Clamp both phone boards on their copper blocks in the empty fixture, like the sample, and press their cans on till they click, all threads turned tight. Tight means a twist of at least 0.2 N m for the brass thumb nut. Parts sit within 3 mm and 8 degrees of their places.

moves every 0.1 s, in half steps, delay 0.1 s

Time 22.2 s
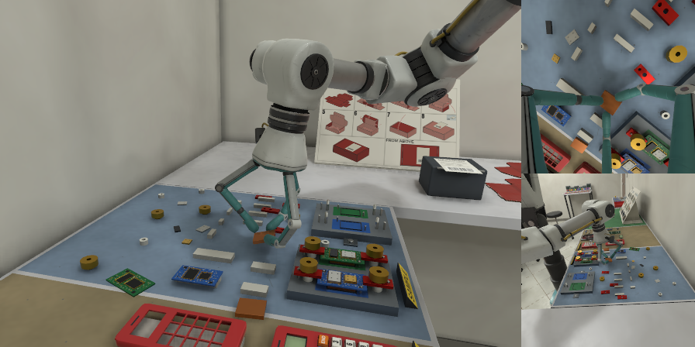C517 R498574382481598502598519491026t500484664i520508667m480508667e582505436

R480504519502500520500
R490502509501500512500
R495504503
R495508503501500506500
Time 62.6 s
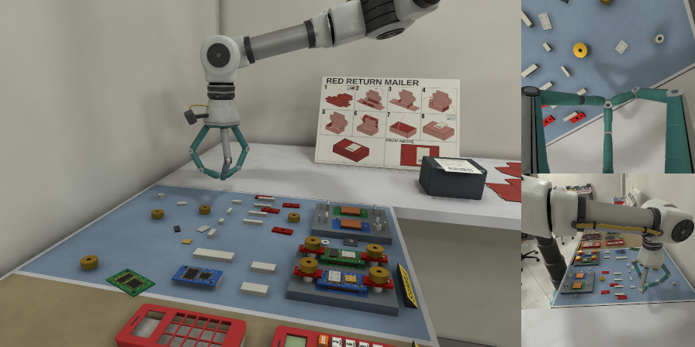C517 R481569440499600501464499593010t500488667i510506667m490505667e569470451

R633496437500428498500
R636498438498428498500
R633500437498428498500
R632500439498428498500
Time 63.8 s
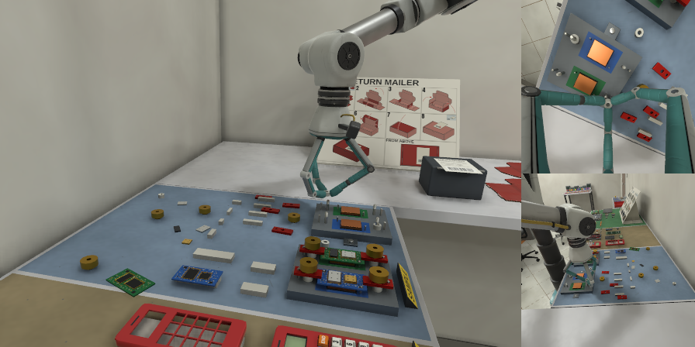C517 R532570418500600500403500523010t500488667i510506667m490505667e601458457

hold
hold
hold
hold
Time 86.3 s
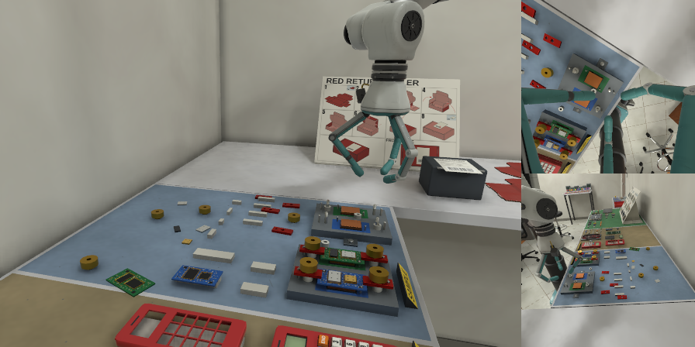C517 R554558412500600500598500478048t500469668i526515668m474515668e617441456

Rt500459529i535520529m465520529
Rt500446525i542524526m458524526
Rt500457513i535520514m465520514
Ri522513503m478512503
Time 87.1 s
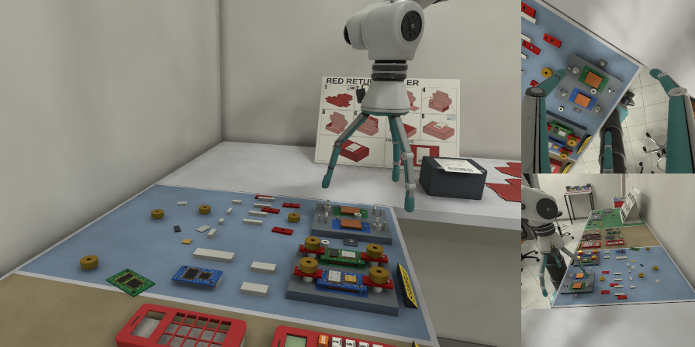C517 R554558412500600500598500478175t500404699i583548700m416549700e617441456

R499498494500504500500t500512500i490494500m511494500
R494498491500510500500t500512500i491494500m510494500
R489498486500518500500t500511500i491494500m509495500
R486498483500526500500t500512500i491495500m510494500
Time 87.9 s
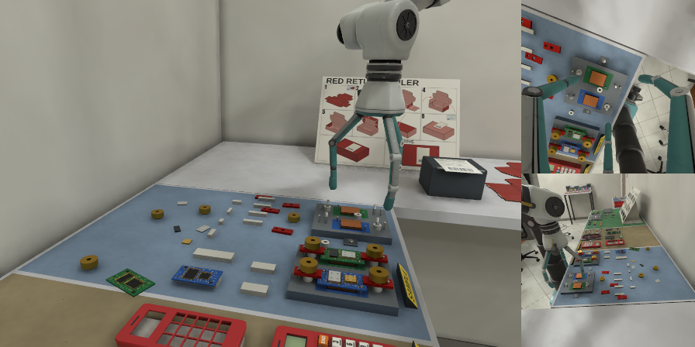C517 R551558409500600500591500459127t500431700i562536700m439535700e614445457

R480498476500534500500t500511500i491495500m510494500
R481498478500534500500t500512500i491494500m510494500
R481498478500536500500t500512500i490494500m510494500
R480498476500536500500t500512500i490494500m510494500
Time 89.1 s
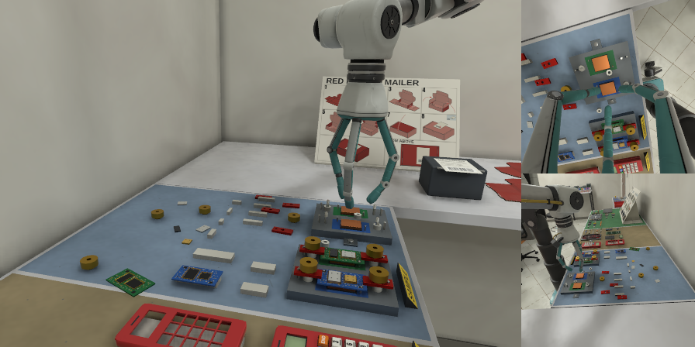C517 R540558399500600500552500415037t500478700i524514700m478513700e602460457

R481498478500536500500i495497500m504497500
R481498478500534500500t500503499i497499499m503498499
R480498476500534500500t500501500i498499500m502499500
R481496478500534500500i499499500
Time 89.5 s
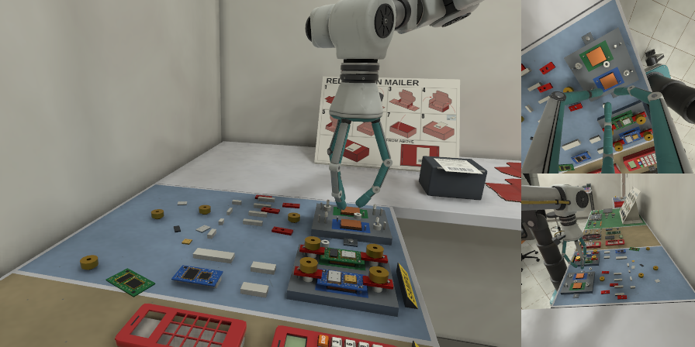C517 R536558395500600500531500405024t500482699i517510699m484509699e597466456

R480496476500534500500
R481498478502534500500
R481498478502534500500e477514497
R481498478500534500500
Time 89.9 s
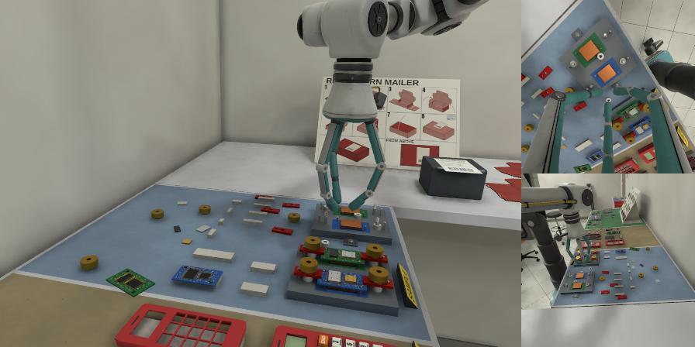C517 R533558392501600500512500401024t500482700i516509700m484509700e592470455

R481498478500536500500
R480498476500536500500
R480498476500534500500
R481498478500532500500
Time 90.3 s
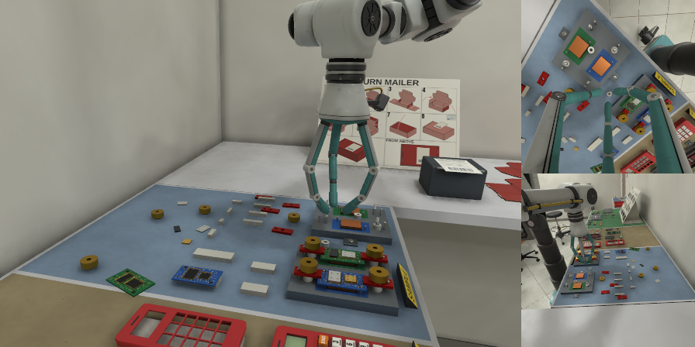C517 R529558388501600500492500400024t500482700i516509700m484509700e587474454

R481498480500532502500
R486498483500526502500
hold
hold
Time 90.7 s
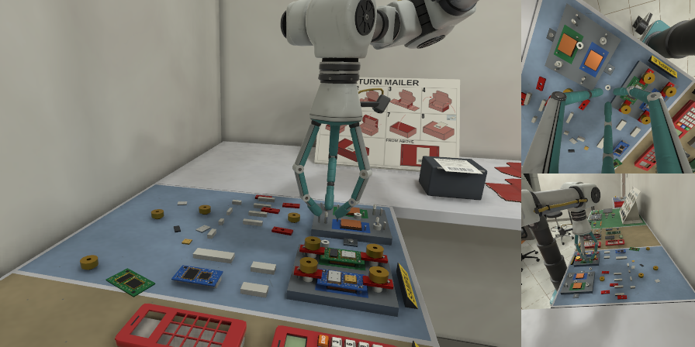C517 R526558386500600500476500403024t500482700i516509700m484509700e584477452

hold
hold
R502502498502500500500
R501506496504500499500
R501520494510500498500
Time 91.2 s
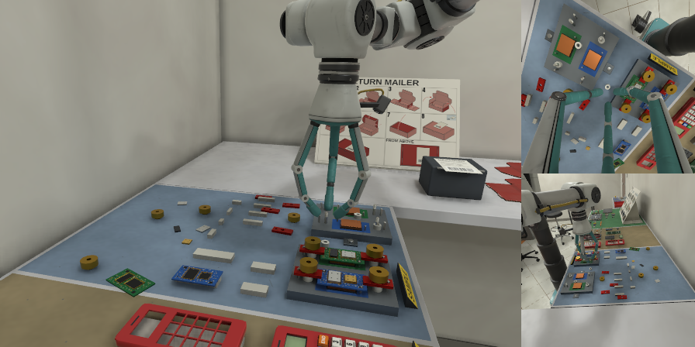C517 R526558386500600501476501403024t500482700i516509700m484509700e584477452

R500532492514500497500
R501538494518500496500
R501536494516500496500
R501528494512500497500
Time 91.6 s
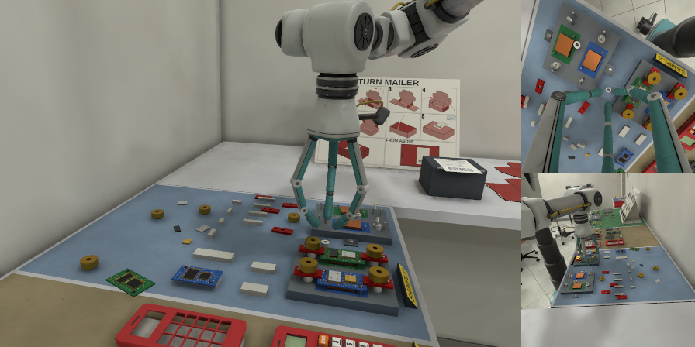C517 R526563386502600507476508403024t500482700i516509700m484509700e580481450

R501518496508500498500
R501510496
hold
R502502498
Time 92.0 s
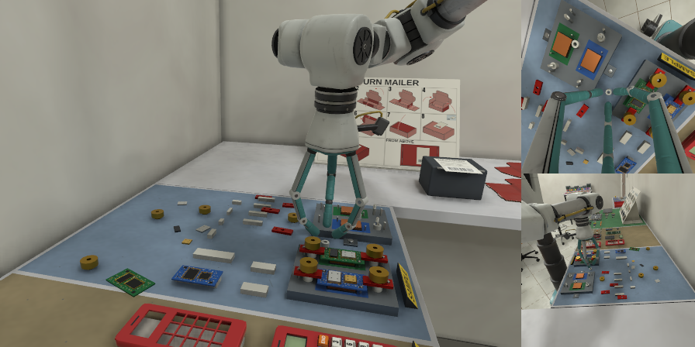C517 R526567385503599512476512404024t500482700i516509700m484509700e577485447

hold
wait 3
R502498498
R502502498
R502506500
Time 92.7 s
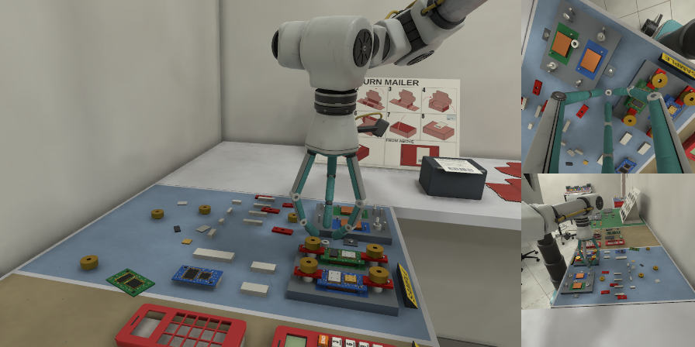C517 R526567386503599512476512404024t500482700i516509700m484509700e577485447

R502512500
R502516500
R502520498
R502522498
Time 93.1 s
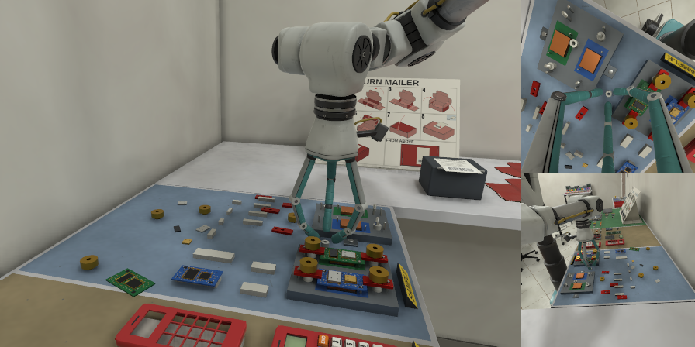C517 R526570386503599512476512404024t500482700i516509700m484509700e577486447

R502520498
R502514498
R502506498
hold
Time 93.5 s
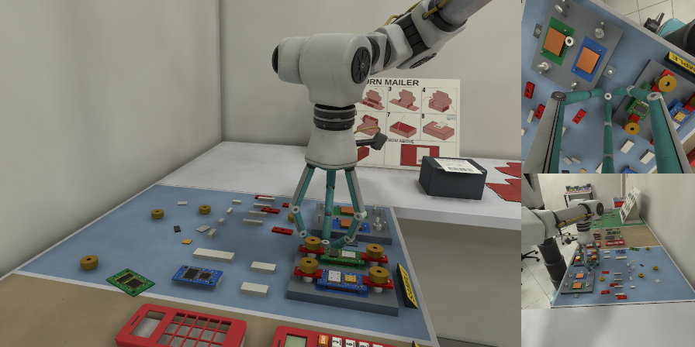C517 R526573386503599512476512404024t500482700i516508699m484508699e577487447

Rt500503500i497499500m503499500
Rt500506500i495498500m504498500
hold
Rt500506500i496498500m504498500
Rt500506500i496498500m504498500
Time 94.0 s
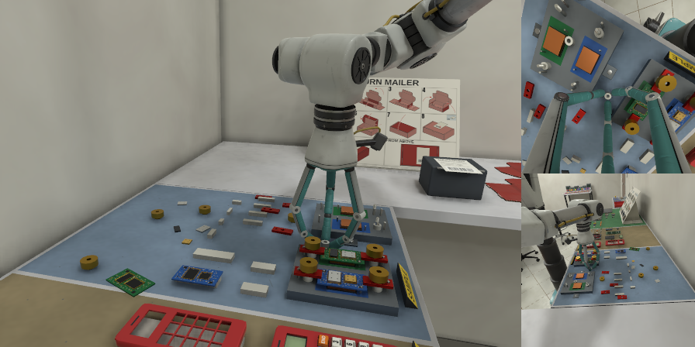C517 R526573386503599512476512404014t500487700i512506699m487507699e578487447

Rt500506499i496498500m504498500
Rt500501499i499501500m500501500
Rt500504498i495498498m505498498
hold
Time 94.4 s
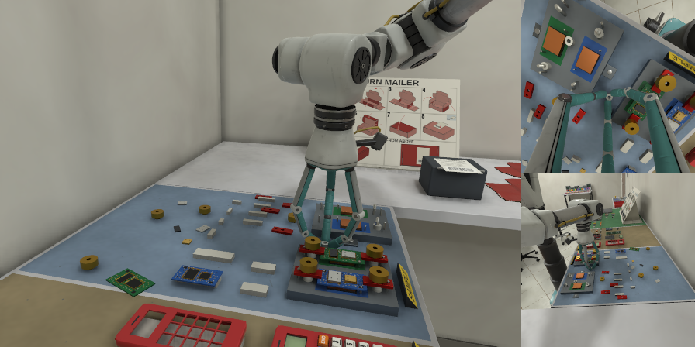C517 R526573386503599512476512404011t500491700i511506700m488506700e578487447

R502498498
R502494498m505497499
R502488498
R502480498
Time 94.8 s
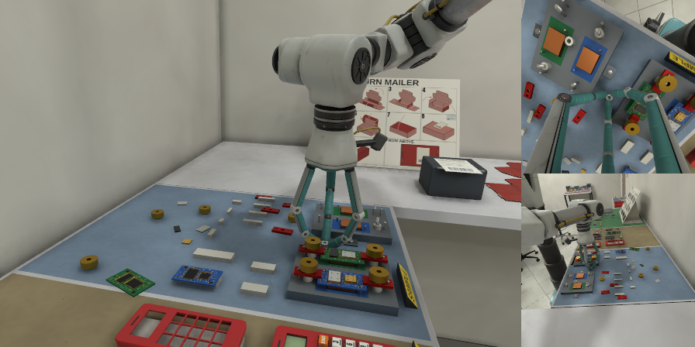C517 R526573386503599512476512404010t500491699i511506699m489506699e577487447

R502474498
R502472498
R500474498
R502478498
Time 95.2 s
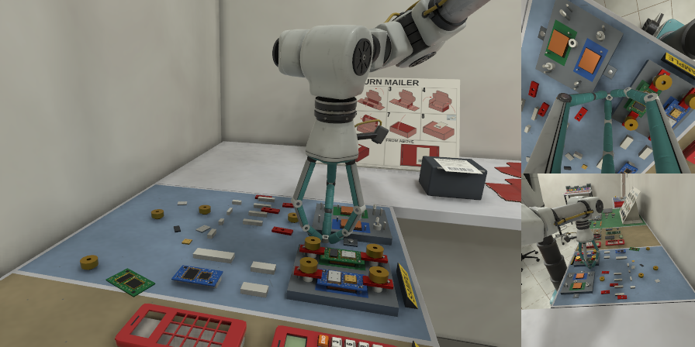C517 R526569386503599512476512404010t500491699i511506699m489506699e577486447

R502486498
hold
R502496498
hold
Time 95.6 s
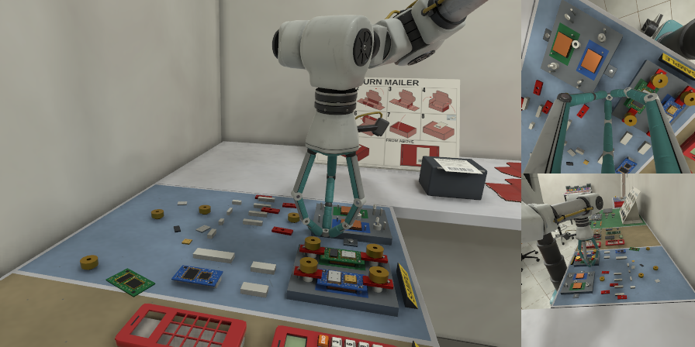C517 R526567386503599512476512404010t500491699i511506699m489506699e577485448

hold
R502492502500496500500
R503484505500492500500
R506474517500480500500
R509468529500470500500m506496498
R509472539500460500500
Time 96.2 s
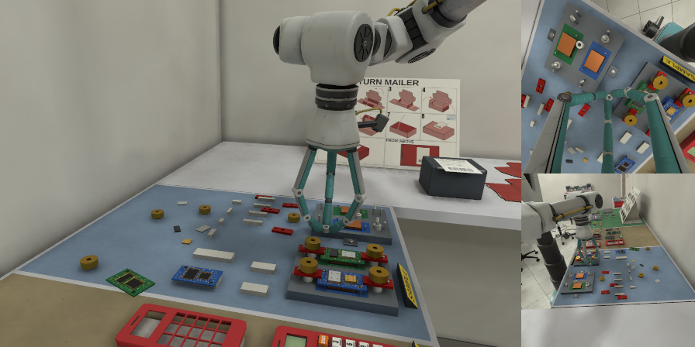C517 R527565387502599512480512403010t500491699i511506699m489506699e578484448

R510480545500456500500
R511490547500452500500
R511496547500452500500
R512498542500456500500
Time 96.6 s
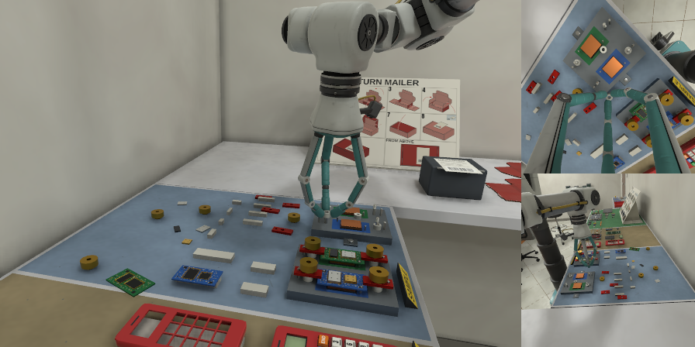C517 R528562394500599512504512401009t500491699i511506699m489506699e584476452

R510496537500462500500
R508498525500474500500
R505500513500484502500
hold
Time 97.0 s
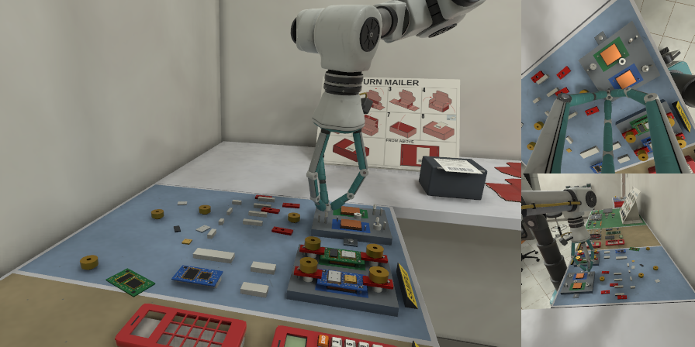C517 R529561401497599511527512404009t500491699i511506699m489506699e591470455

hold
R502500498
hold
hold
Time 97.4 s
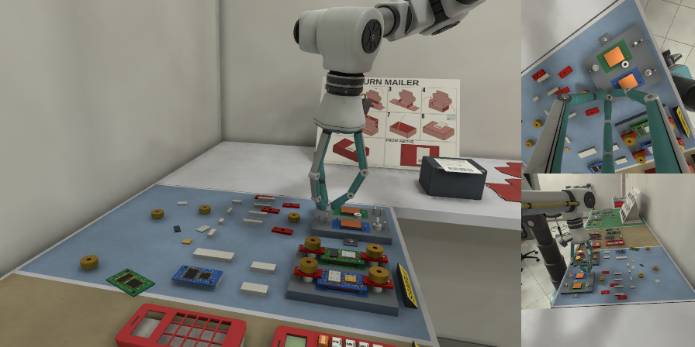C517 R529562402496599511530512405009t500491699i511506699m489506699e592469455

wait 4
R502502498
R502504500
R502508500
R502512500
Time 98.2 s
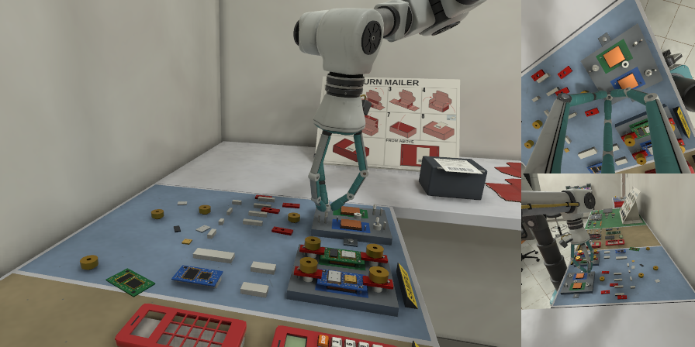C517 R529563402496599511529512405009t500491699i511506699m489506699e592469455

R502518498
R502522498
R502526498
R502526498
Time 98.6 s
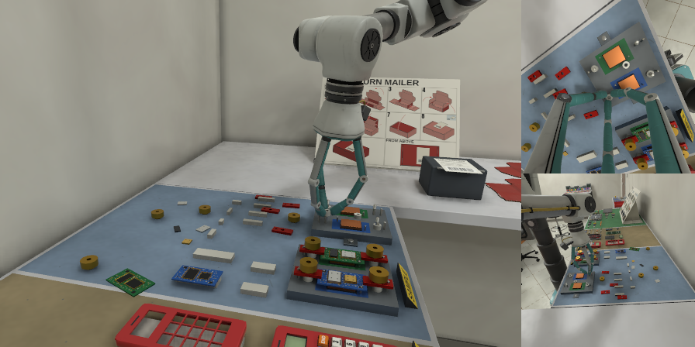C517 R529566402496599511529512405009t500491699i511506699m489506699e592471455

R502518498
R500508498502500500500
hold
hold
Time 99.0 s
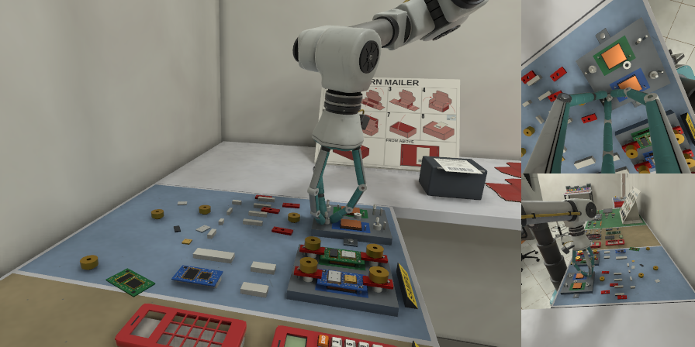C517 R529569402496599512529512405009t500491699i511506699m489506699e591472454

hold
Rt500502499i497498499m504498498
Rt500501500i499499500m501499500
Rt500499500i501500500m499500500
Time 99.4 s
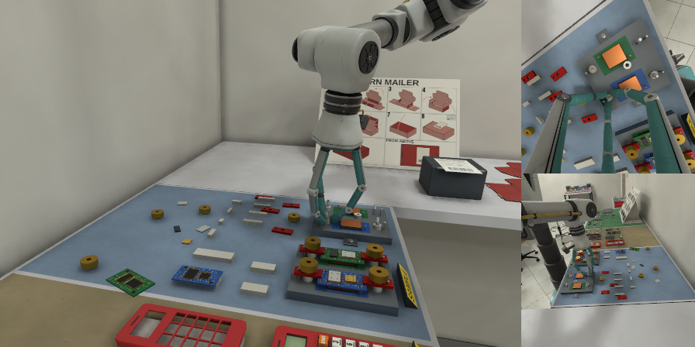C517 R529569402496599512529512405010t500491699i511506699m489506699e591472454

Rt500499500i501501500m499501500
Rt500498500i502501500m498501500
Rt500497500i502502500m498501500
Rm497502500
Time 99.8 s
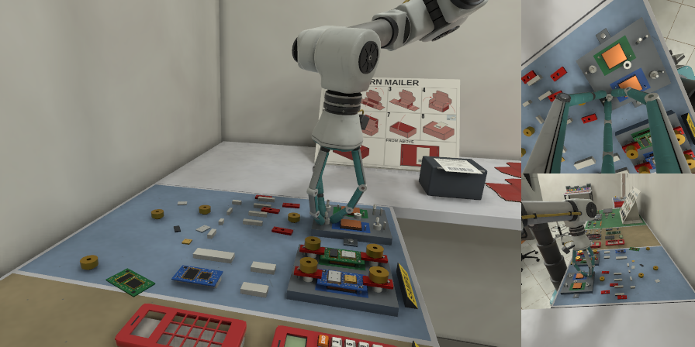C517 R529569402496599512529512405013t500489699i512507699m488507699e591472454

hold
Ri501501500m497502500
R502492498m499501500
R503482497500498500500
R506458501500490498500t500498500m501499500
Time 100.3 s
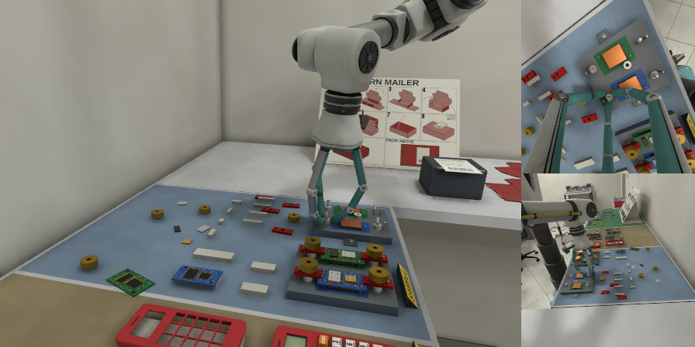C517 R529569402497599512529512405018t500487699i514508699m485509699e591472454

R511438504497478497500i499499500m502499500
R518434508497460495500t500498500
R527446512494444493500i499500500
R533468517494432493500
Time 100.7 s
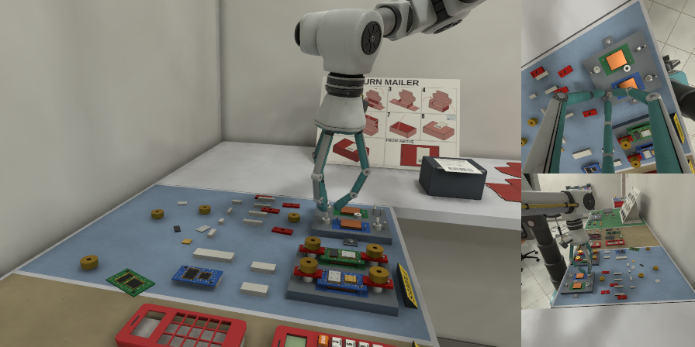C517 R531561403497599510540511409018t500485699i513508699m486508699e594467456

R535484519492424492500
R537494520492422492500
R537496520490422494500i501500500
R535496519491426496500
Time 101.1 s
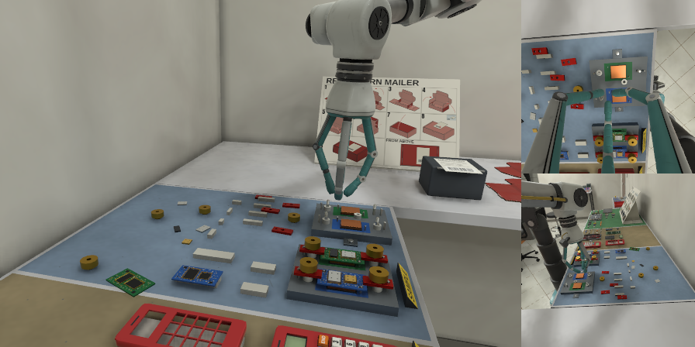C517 R536557406498600506573505432018t500484699i513508699m487508699e601459457

R532496515493436497500
R523498509495454497500
R513500505498472498500
hold
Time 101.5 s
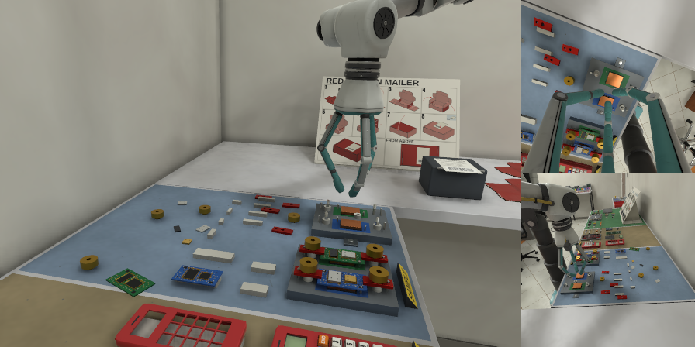C517 R542557409500600500594500466019t500484699i514508699m487508699e608452457

hold
R501500496
R501500496
hold
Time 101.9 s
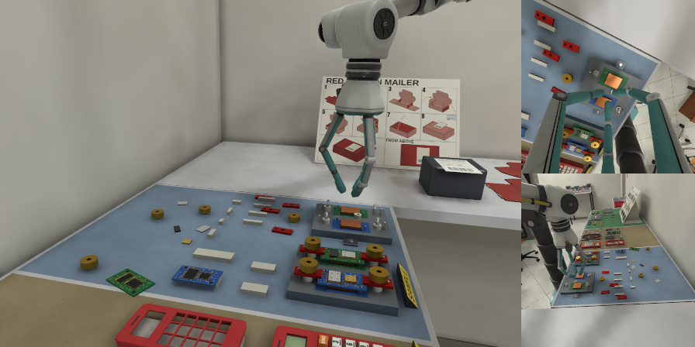C517 R542558409500600500595500469019t500484699i514508699m487508699e608452457

hold
hold
Rt500505501i499500502m501500502
Rt500525502i494499506m505497505
Rt500556495i496502511m507495511
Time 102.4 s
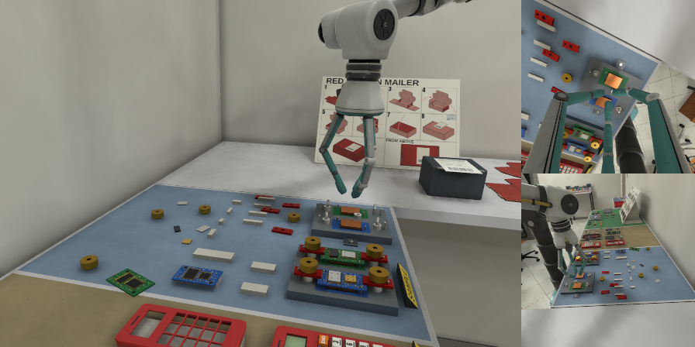C517 R542558409500600500595500469013t500492701i513508702m487508701e608452457

Rt500579478i488499511m505496512
Rt500568471i487498506m511492507
Rt500535481i486495501
Rt500509494i493497500m508495499
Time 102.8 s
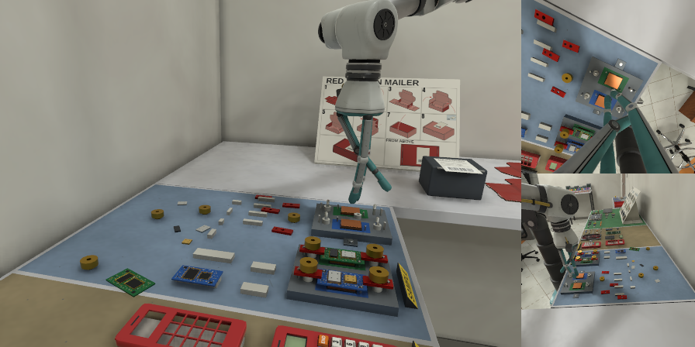C517 R542558409500600500595500469046t500572678i503508713m494502713e608452457

Rt500496504i496498499m504499498
Rt500482512i499496490m505500491
Rt500454521i505497466m495506468
Rt500440519i513500442m488511445
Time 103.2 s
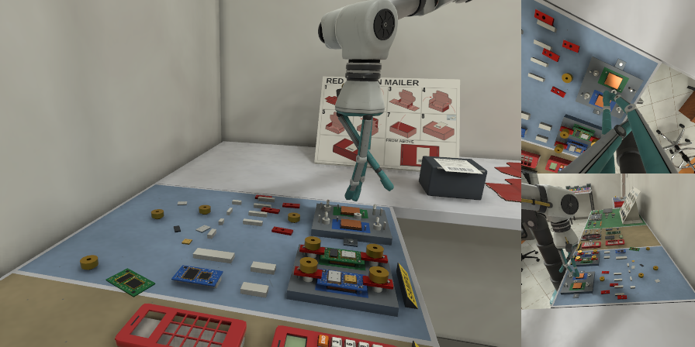C517 R542558409500600500595500469034t500555689i498506702m504493700e608452457

Rt500447510i511500445m486512447
Rt500473503i511502466m486512469
Rt500483504i503503487m497506485
Rt500493501i504502497m496503496
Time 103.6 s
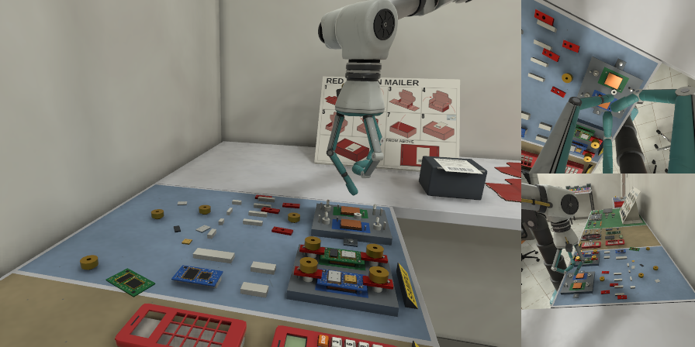C517 R542558409500600500595500469008t500506699i511507648m489506648e608452457

hold
R502502498t500494501
R502510498
R503514497
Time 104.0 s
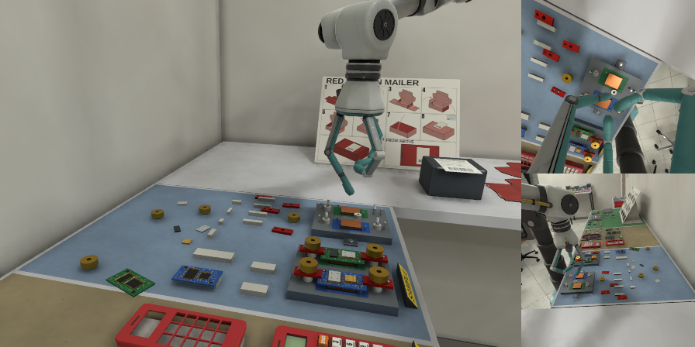C517 R542558409500600500595500469008t500500700i513508646m486508646e608452457

R503512497
R501512496500502500500
R501516496
R501522496
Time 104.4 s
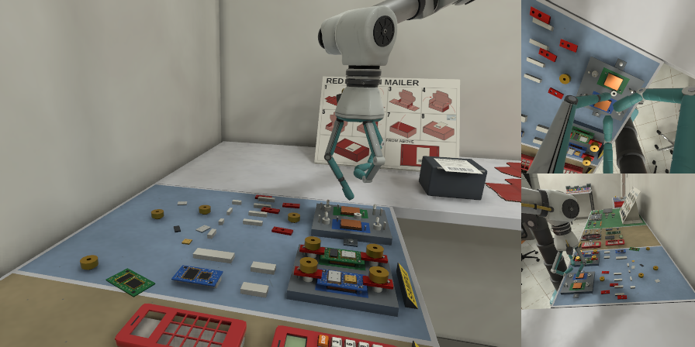C517 R542561409500600500595500468008t500500700i513508646m486508646e608453457

R502526498
R503530497500502500500
R503530497
R503526497
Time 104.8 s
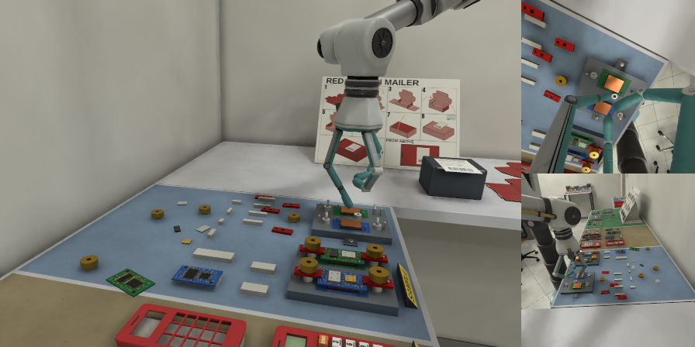C517 R542565409500600500595500468008t500500700i513508646m486508646e607455457

R503520497
R509512494
R516506490
R528500487
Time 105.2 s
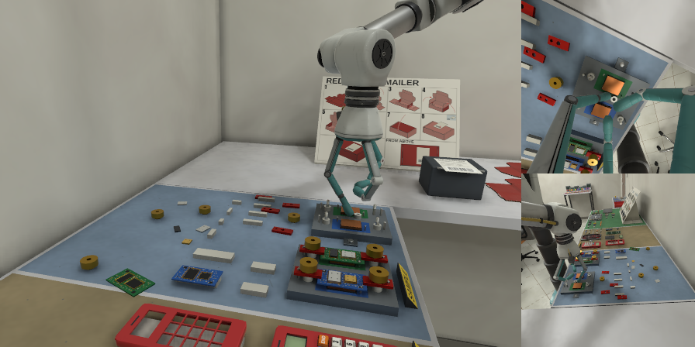C517 R543569409500600500594500467008t500500700i513508646m486508646e606457457

R536498486
R538498485
R535498484
R528498487
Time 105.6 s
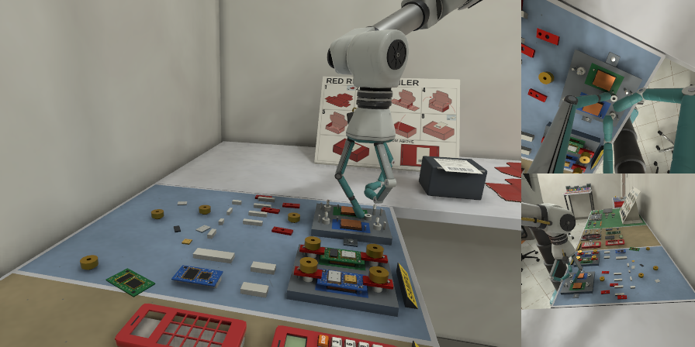C517 R549569407500600500594500467008t500500700i513508646m486508646e608454457

R519498492
R509496496
R502494498
R499490496
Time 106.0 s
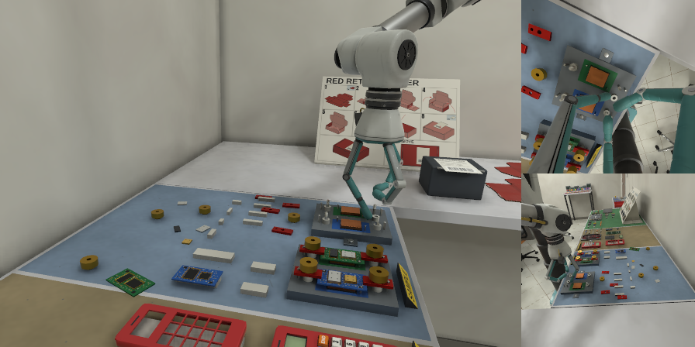C517 R551569406500600500594500467008t500500700i513508646m486508646e609453457

R499486496
R501476496
R502462498
R502450498
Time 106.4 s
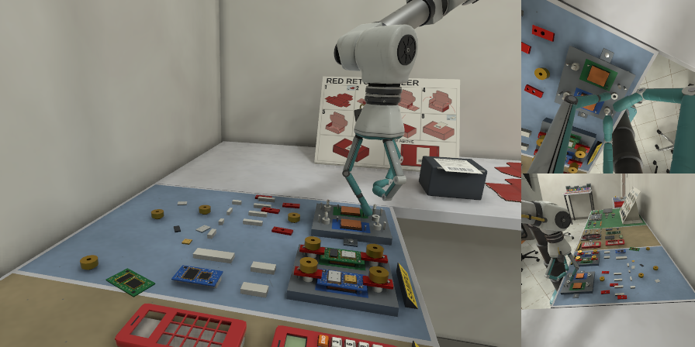C517 R551567406500600500594500467008t500500700i513508646m486508646e610452457

R503444497
R503452495
R503468495
hold
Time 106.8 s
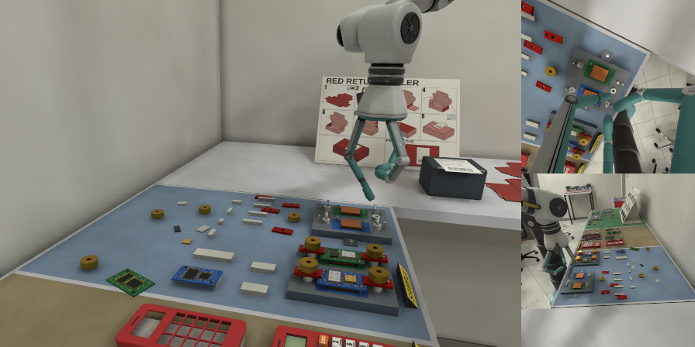C517 R551559406500600500594500467008t500500700i513508646m486508646e612448457

hold
R502498498
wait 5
R501498496t500495502i502501505m498501506
Rt500472507i513507528m487508528
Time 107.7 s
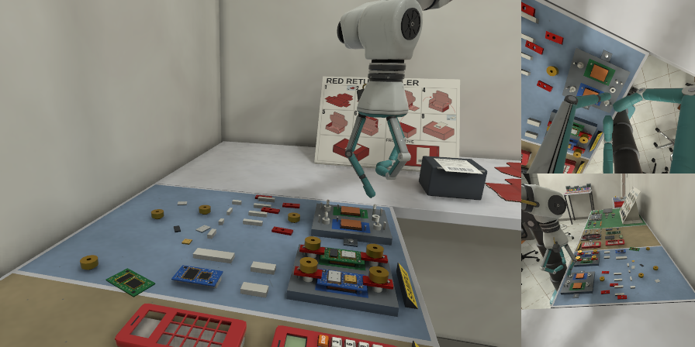C517 R551558406500600500594500467008t500500700i513508646m486508646e613447457

Rt500447507i539522548m461522548
Rt500426501i556532545m444532545
Ri548528524m452528524
Rt500460492
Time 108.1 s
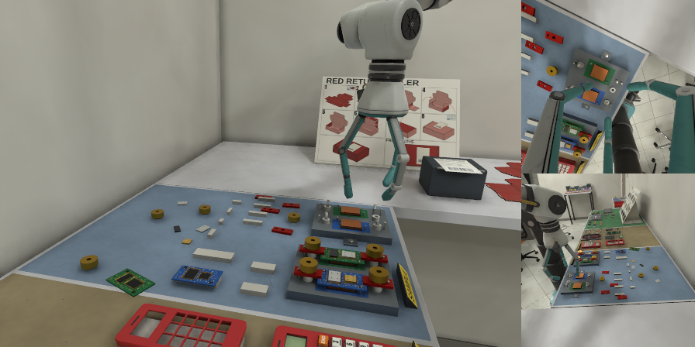C517 R551558406500600500594500467103t500445708i552530695m448530695e613447457

Rt500480494i513508499m487508499
Rm493504499
Ri505503499
Rt500506500i494496500m507496500
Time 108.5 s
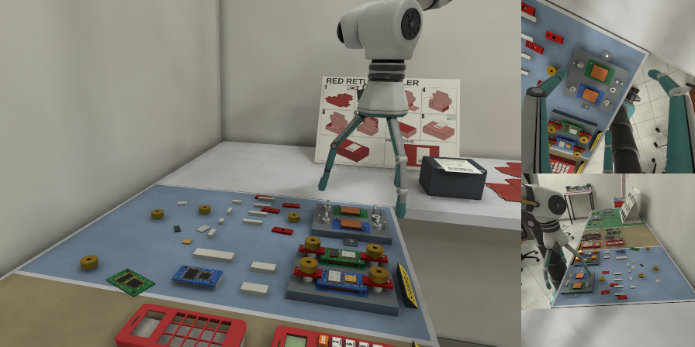C517 R551558406500600500594500467175t500404699i582548699m417548699e613447457

R502498498500502500500t500512500i489494500m511494500
R502498498500506500500t500512500i490494500m510494500
R503498497500512500500t500511500i491495500m509495500
R503498497500516500500t500512500i490494500m510494500
